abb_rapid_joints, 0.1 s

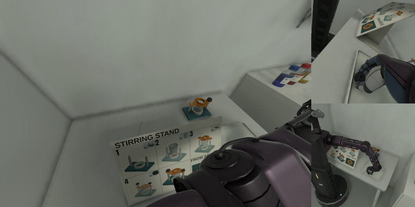R joints 31 102 -126 69 22 67 12, 44 -541 20, 0 0 -100, 59 81 0, 22, tips 13 21 104, 20 56 105, 5 56 105, -8 34 53, -18 33 49. Torso joints 618. Base. Head -30 46. Camera 119 -44 591, 60 -35 -72, -50 -87 0
MoveAbsJ [30.5,102.3,-125.6,69.5,22.4,66.9,12.3], vmax, fine, tool0;
g_MoveTo 22.4;
Set_thumb [12.5,20.7,104.3];
Set_index [20.0,55.8,105.4];
Set_middle [5.2,55.7,105.2];
Set_ring [-8.4,33.9,53.1];
Set_little [-17.6,32.8,48.6];
Set_torso [618.2];
Set_base [0.0,0.0,0.0];
Set_head [-30.1,45.9];

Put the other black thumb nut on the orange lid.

MoveAbsJ [28.6,106.6,-120.0,73.0,17.8,66.3,15.4], vmax, fine, tool0;
g_MoveTo 7.4;
Set_thumb [13.6,32.9,101.6];
Set_index [19.1,49.6,103.8];
Set_middle [5.2,50.1,103.3];
Set_ring [-8.4,33.9,51.2];
Set_little [-16.7,32.9,46.9];
Set_base [0.1,0.0,0.0];
